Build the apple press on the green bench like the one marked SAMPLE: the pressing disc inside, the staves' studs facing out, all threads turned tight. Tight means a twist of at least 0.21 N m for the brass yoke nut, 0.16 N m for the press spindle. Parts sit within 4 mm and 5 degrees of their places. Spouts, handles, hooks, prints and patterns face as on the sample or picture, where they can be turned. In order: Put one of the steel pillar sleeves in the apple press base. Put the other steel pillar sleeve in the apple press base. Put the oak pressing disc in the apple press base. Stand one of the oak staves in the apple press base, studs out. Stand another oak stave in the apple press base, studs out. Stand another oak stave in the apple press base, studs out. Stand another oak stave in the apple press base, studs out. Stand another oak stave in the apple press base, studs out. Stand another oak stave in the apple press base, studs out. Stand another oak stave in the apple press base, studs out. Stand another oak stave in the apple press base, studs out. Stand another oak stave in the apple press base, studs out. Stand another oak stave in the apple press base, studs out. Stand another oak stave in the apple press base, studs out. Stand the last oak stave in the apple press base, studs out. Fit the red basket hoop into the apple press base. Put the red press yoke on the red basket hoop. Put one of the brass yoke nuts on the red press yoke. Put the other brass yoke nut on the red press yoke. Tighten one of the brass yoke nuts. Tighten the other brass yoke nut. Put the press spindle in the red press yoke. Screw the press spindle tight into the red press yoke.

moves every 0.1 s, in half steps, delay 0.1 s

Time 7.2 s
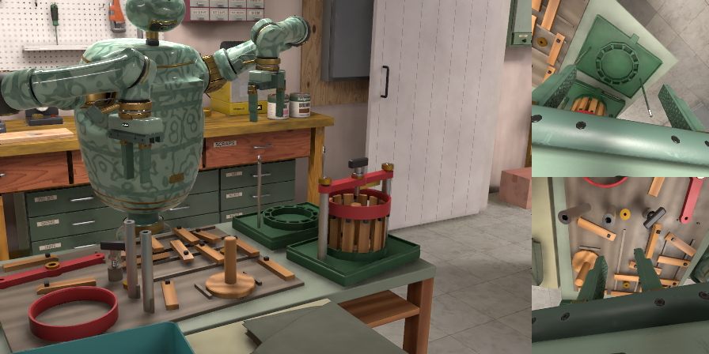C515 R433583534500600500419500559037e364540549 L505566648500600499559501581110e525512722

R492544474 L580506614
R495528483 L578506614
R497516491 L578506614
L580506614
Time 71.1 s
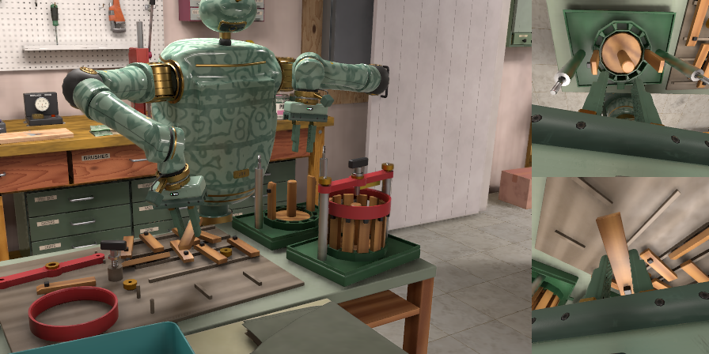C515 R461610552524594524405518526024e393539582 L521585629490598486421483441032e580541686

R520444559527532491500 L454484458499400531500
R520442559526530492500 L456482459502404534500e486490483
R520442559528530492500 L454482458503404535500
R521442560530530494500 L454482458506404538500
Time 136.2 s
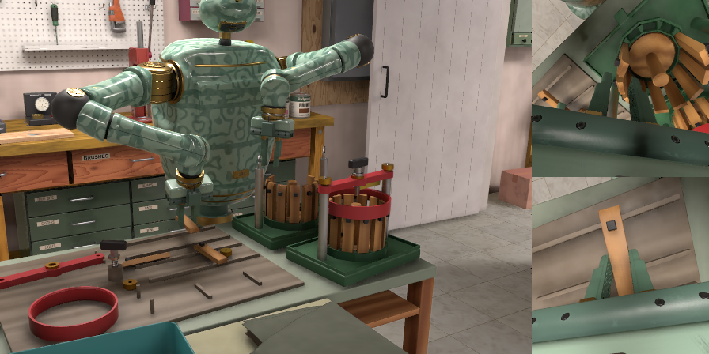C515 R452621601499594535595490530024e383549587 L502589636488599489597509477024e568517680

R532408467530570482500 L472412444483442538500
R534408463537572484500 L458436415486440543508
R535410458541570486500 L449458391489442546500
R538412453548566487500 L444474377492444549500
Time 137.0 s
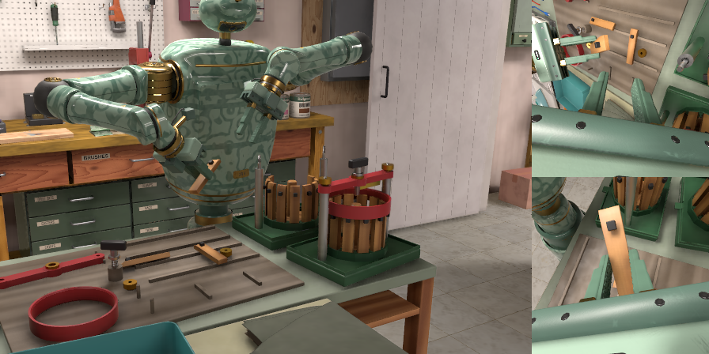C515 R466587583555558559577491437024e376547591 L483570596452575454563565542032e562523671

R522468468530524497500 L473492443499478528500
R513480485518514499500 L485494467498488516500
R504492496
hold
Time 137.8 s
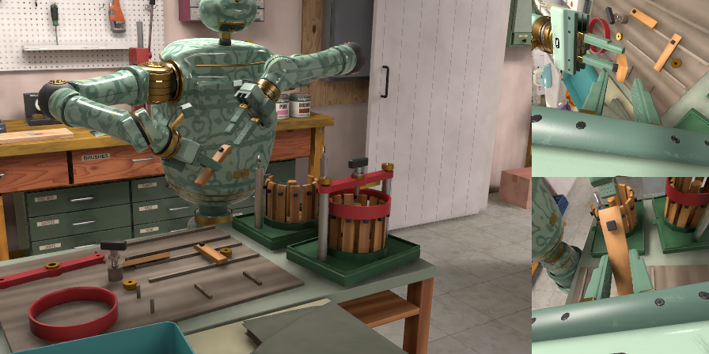C515 R469582578563548561569500428024e378547589 L480569587448568449549573547023e559527668

L489514494
L485520490499500501500
L482522487497502503500
L482522487
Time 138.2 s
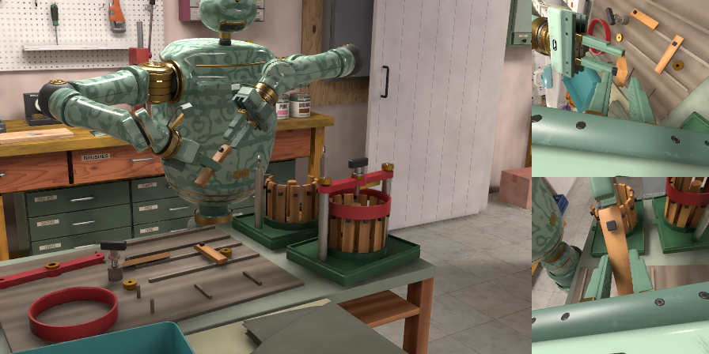C515 R469582578563549561569500428024e378547589 L477573585446567448548575546023e556530666

L483518491
L489512494
L494504497500500500477
hold
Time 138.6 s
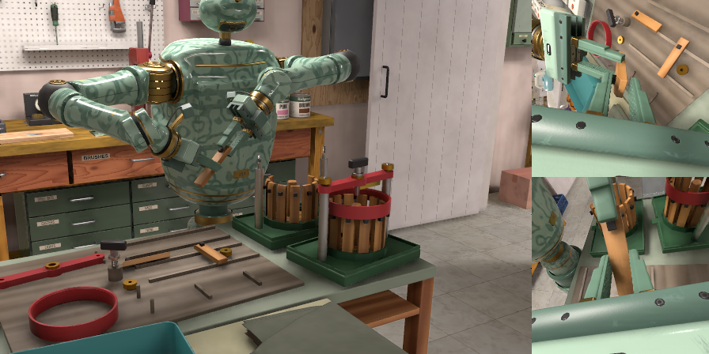C515 R469583578563549561569500428024e378547589 L475575583446566448548575546018e555532664

L497504500
hold
R501496504500500497518
hold
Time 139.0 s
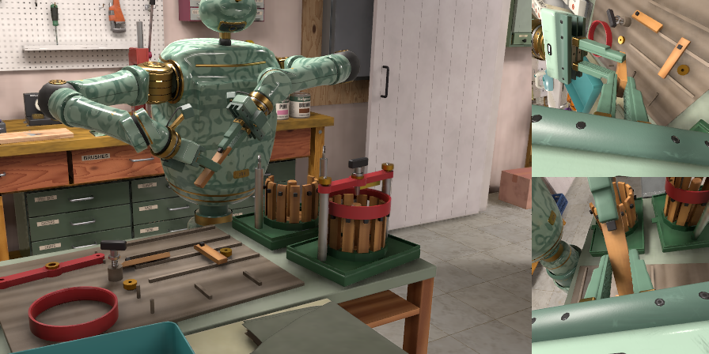C515 R469583578563549560569500428025e378547589 L475575583446566448548575546011e554532664

hold
R501498501
R497496497 L501498510499502496500
R490492493 L502498523496508490500
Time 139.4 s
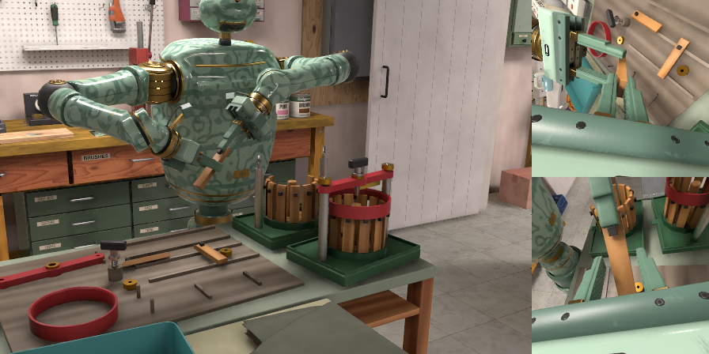C515 R469582578563548561569500428042e378547589 L475576584447567448550574545011e554532664

R482492487494496500500 L504496548495518477500
R478498482486492500500 L506494577492532463500
R481512485470486501481 L509494602491546453500
R485532493455478499500 L509494623492558445500
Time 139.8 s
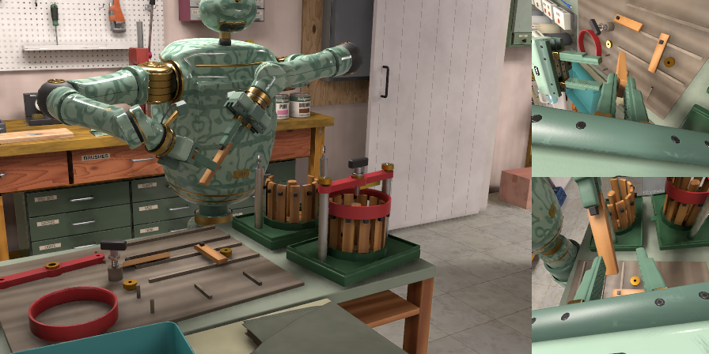C515 R465583575559557557574489434023e377546590 L476575601454578457577559525011e557524668

R491550503445466500500e501492499 L515496635493566440500
R497562508438458501500e503490497 L519500636497570442500
R500568511436454505500 L530512631501574443500
R500570511438450507500 L545526620506576448500
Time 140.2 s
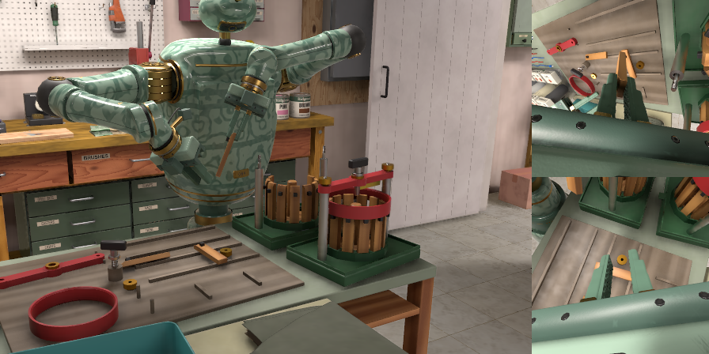C515 R464595576545577544588470463023e378545589 L480576625470591471595527485011e560513674

R500566508443448510500 L559544606508576454500
R500564508446446513500 L572558597512578458500
R501564510450442517500 L580566581515576461500
R500564511453440520500 L579570563516568468500
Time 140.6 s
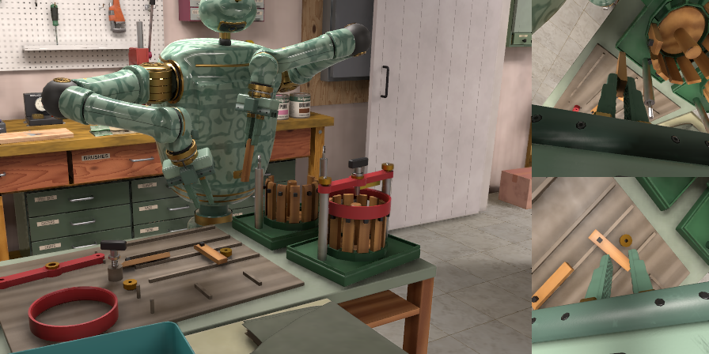C515 R465609578524594524595472512023e383546586 L494587644488599489578502437011e565515677

R498562510457442522500 L573568536516556476500
R498552507464448523500 L562560507513538485500
R498540504474460519500 L546548487507522490500
R498526504483472514500 L530534480
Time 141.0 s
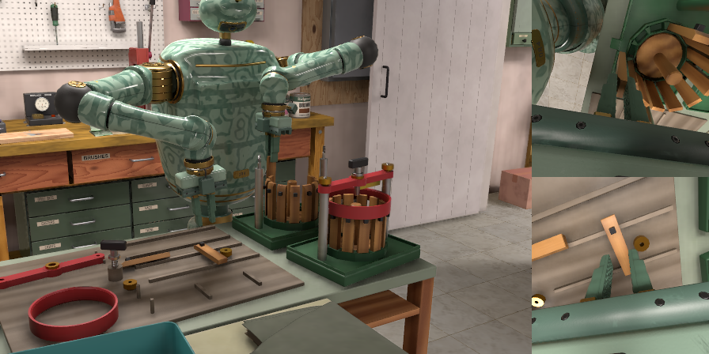C515 R465620579504600504586494551023e392548582 L507600647499600500556500417011e570524678

R497514503491484508500 L516518482
R499504501496494504500
hold
hold
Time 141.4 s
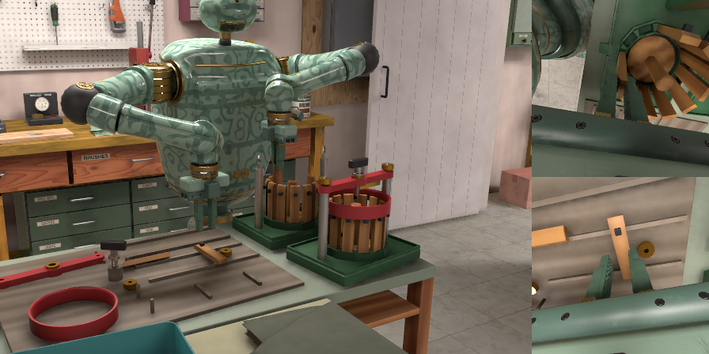C515 R464622580500600499582500557023e394548581 L509602645500600500555500417011e570527678

R498506504 L500500500
R496514507
R494524511501500501500 L503504500501500501500
R493532513 L503506500
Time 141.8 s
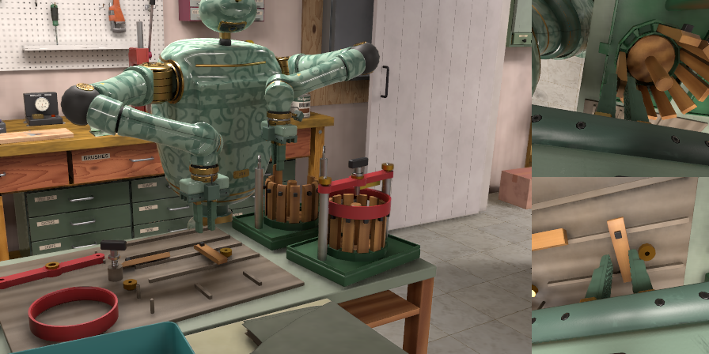C515 R464625581500600500582500557023e394549581 L509602645500600500555500417011e571527678

R494538511503502500500 L501508501
R496538507 L499510501
R496532504 L499514501
R497524503 L500518500
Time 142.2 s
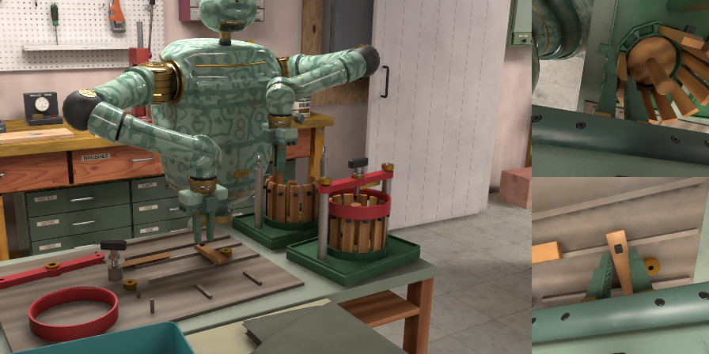C515 R463633582500600501583499556023e395552581 L509605645499600501555501417011e571529677

R499514501 L500520500500502500500
R500508500500500500477 L499520501
L499516501
L499510501
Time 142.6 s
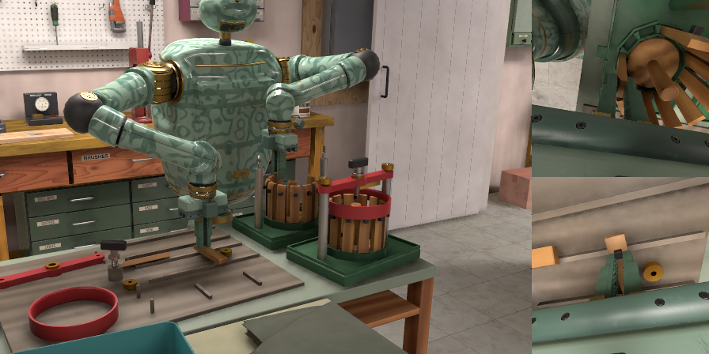C515 R463635582500600501583499556009e395553581 L509609645500600501555501416011e571532676

L500504500
hold
hold
L500502500500500500513
hold
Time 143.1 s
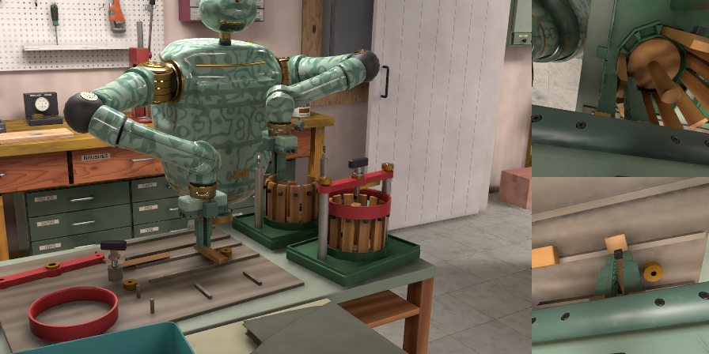C515 R463635582500600501583499556009e395553581 L509609645499600501555501416012e571532676

hold
hold
R500496503 L499492501500498500500
R500486503 L497480500
R501464501503508497500 L489460494497490503500
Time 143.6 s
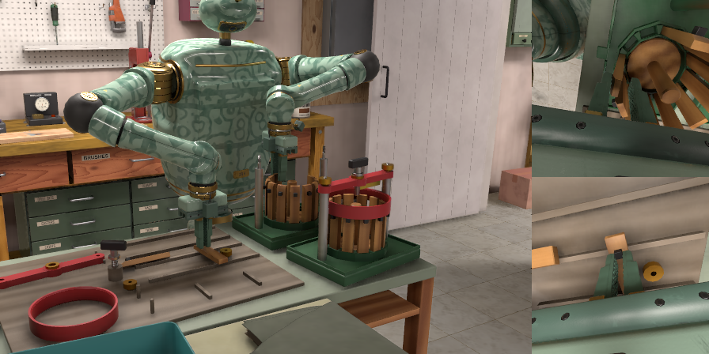C515 R463635582500600501583499556009e395553581 L509609645499600501555501417024e570531677

R504442502507520493500 L471442486493478507500e494464503
R508426500514536489500 L447426473488458517500e484460498
R511414500522550485500 L423420460485438525500e476454492
R513408502529560484500 L412424445485422534500e469460488
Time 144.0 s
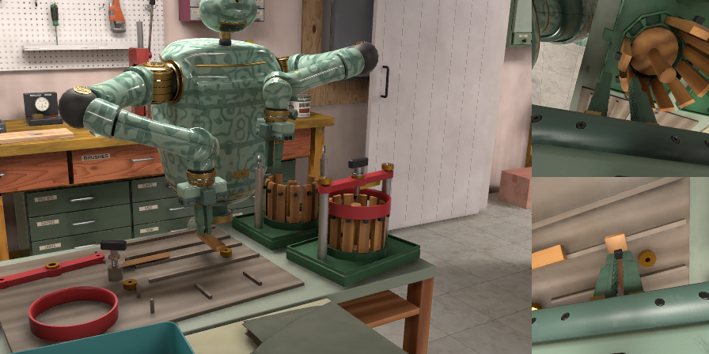C515 R464620582508599510593489535009e389548583 L499594639490599492576502435024e567522676

R514406503534568484500 L410430431486414541500
R518406502540570487500 L423438416490414548500
R520404501544568488500 L443444397493414554500
R520404501547566491500 L464450380498416559508
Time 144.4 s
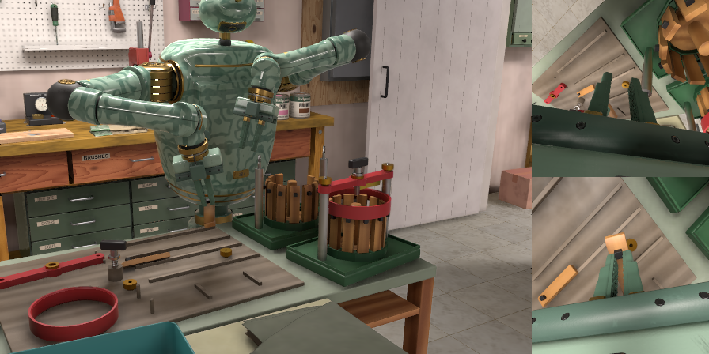C515 R467602583525594525597478489009e383546586 L484582625472593474596524483024e562518673

R521406499550564494500e486484508 L481456369503420564500
R521410496551560499500 L489460370505426564500
R521420496550552500500 L495464381507436560500
R517440498540538501500 L495472408507452548500
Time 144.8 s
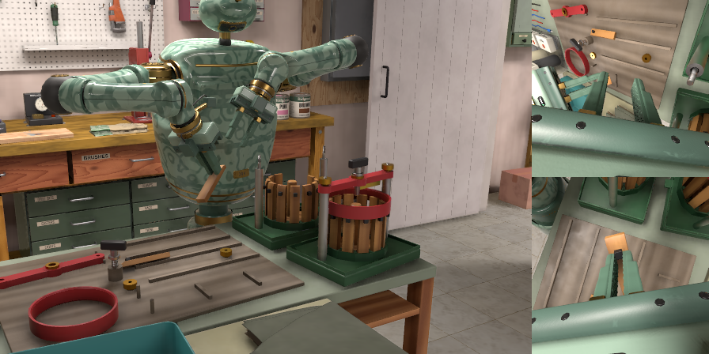C515 R472581582544579543578490438009e381543587 L480572597452575455567564536032e560525669

R513458499527526502500 L499482438505468534500
R507476502514514500500 L500490465502482520500
L502496484
L502498496
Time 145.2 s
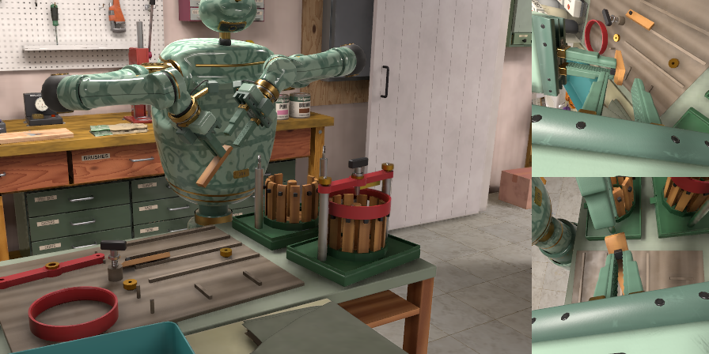C515 R473575582549573547570500428009e381543587 L479569588448568449549573548032e559528667

hold
hold
hold
R500498500
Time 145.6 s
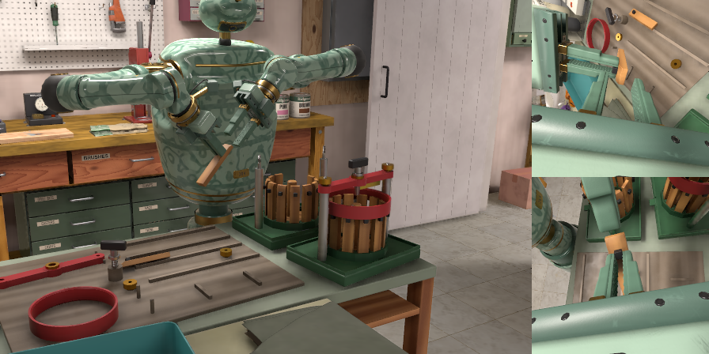C515 R473575582549573547570500428009e381543587 L480569587448568449549573548032e559528667

hold
hold
hold
L499504499499500501491
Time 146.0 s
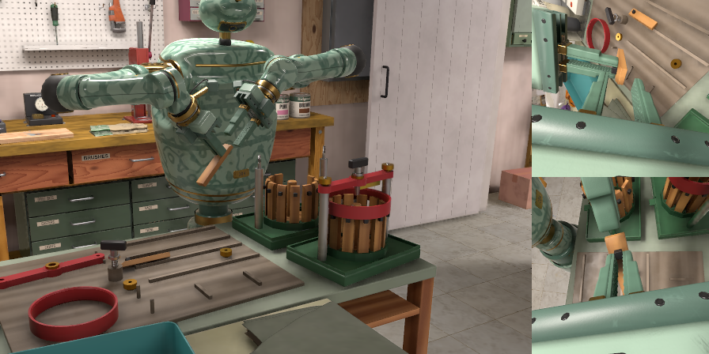C515 R473575582549573547570499428009e381543587 L480569587448568449549573547032e559528667

L494508494
L490516490497498500500
L485522487496498501500
L483524485
